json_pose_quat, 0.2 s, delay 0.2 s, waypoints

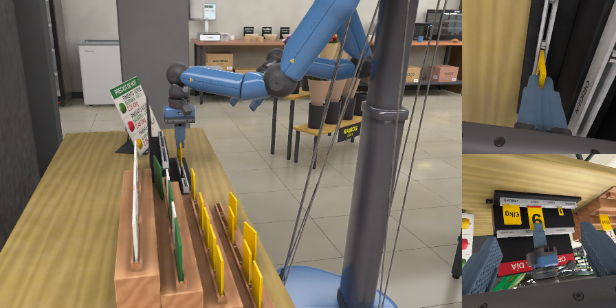R 345 -105 1058, 55 51 -66, -66 75 2, 94. L 553 53 959, 0 0 -100, 98 20 0, 3. Base. Camera 401 1322 1383, -1 -94 -34, -100 1 2
{"right": {"position": [0.345, -0.105, 1.058], "rotation": [0.384, -0.318, 0.852, 0.157], "gripper": 0.094}, "left": {"position": [0.553, 0.053, 0.959], "rotation": [0.001, -0.634, -0.773, 0.000], "gripper": 0.003}, "base": [0.000, 0.000, 0.000]}

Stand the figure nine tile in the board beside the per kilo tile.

{"left": {"position": [0.553, 0.053, 0.945], "rotation": [0.000, -0.631, -0.775, 0.000], "gripper": 0.000}}
